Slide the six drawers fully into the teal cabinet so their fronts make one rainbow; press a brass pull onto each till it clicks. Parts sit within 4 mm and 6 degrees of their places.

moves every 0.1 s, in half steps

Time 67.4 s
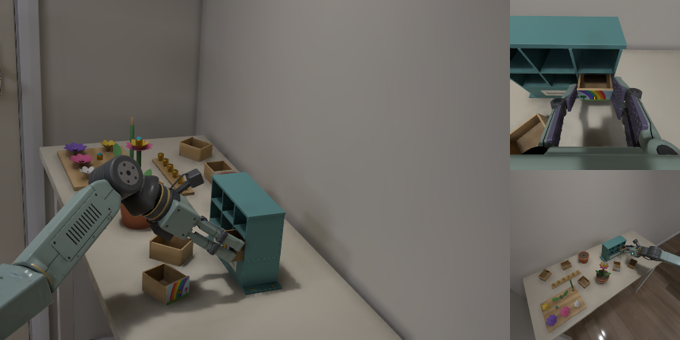C523 R498667553575557532540500408060e413657455

R493502496
R489502496
R483506493
R472514488
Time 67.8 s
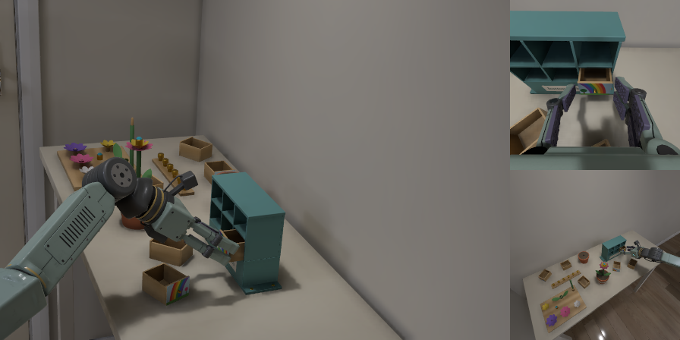C523 R495668551575557532540500408064e412658454

R464518486
R467516497
R477512512500500500480
R502508520
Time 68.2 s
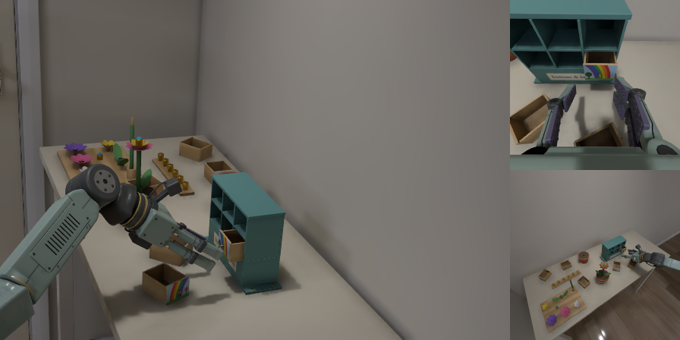C523 R489671552575557533540500408061e408660451

R526502522
R535500520
R530500515
R522500510
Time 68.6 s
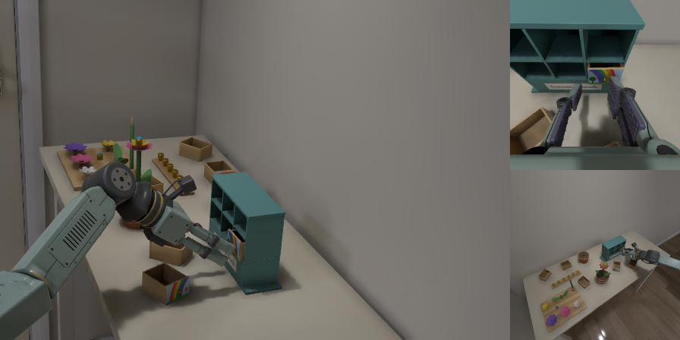C523 R496671555575557532540500408044e413660456

R517500507
R511500504
R508500502
hold
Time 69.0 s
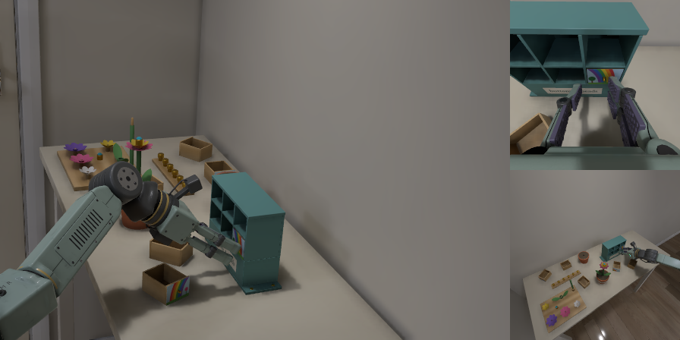C523 R498671556575557532540500408044e415660457

hold
hold
R491496495
R480494491499498502500
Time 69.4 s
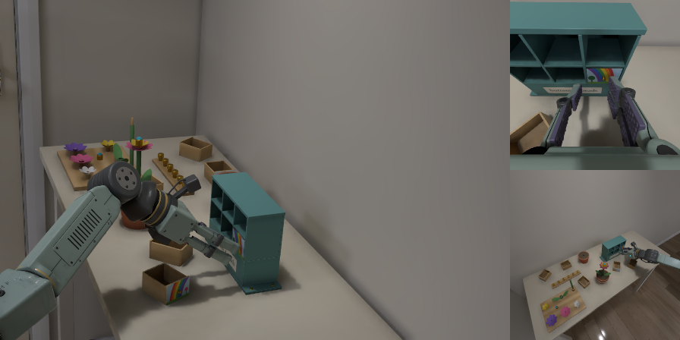C523 R497671556575557533540500408044e414660457

R467494485497486505500
R462494482495470509532
R467496481493454512500
R477496480489444515500
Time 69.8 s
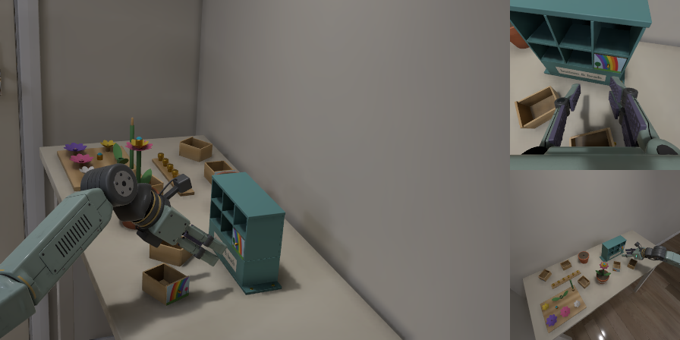C523 R490670552561564547561499421052e408658450

R488494477489440515500
R493492475487440514500
R497492473485440510500
R496494475484440507500
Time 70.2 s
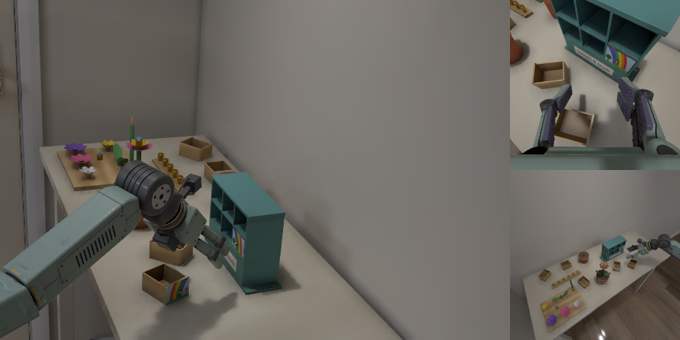C523 R488668547534573559587500450076e408654450

R497496473484438507500
R497498473483438506500
R497498473480440502500
R498498471479440500500
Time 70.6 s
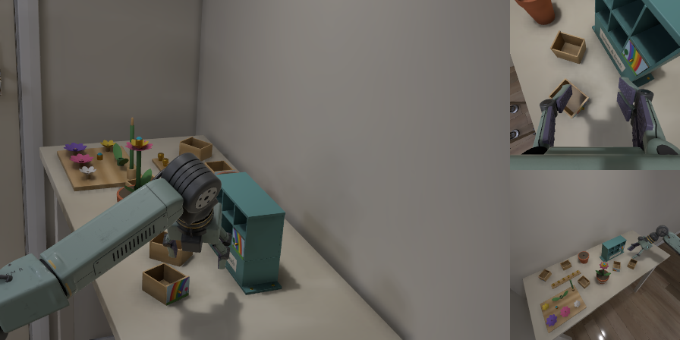C523 R488667540501582557600500499076e416650457

R501498470480440498500
R501498470480440498500
R501502470480440495500e533460547
R503504471482442492500e522442538
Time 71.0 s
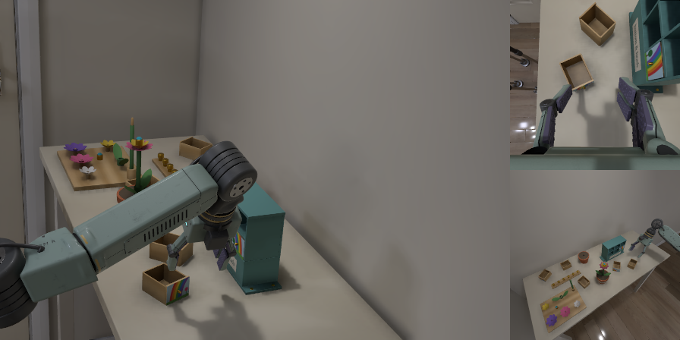C523 R488667534481589541590500543076e423643467

R505506471484444491500e511432529
R508506470487450490500e508440526
R513514470489460491500e504456521
R514520471492472493500e501470514
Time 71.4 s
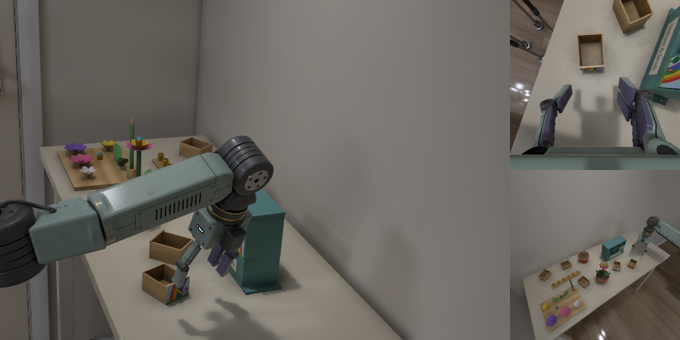C523 R490670528475593525571500571076e425631473

R511518481
R503514490498496499500
R500510496
R501504498
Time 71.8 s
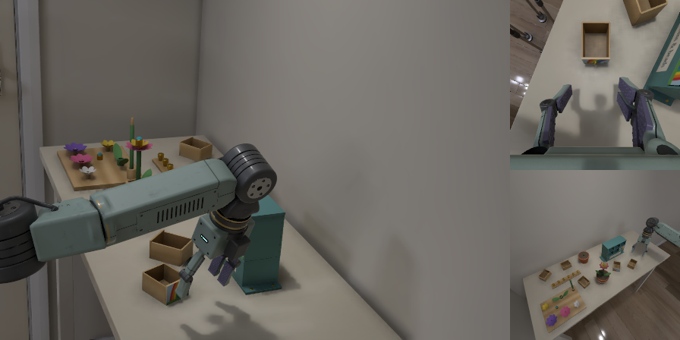C523 R491672525475594523568500573076e425630474

hold
hold
hold
R493506508
R484516516
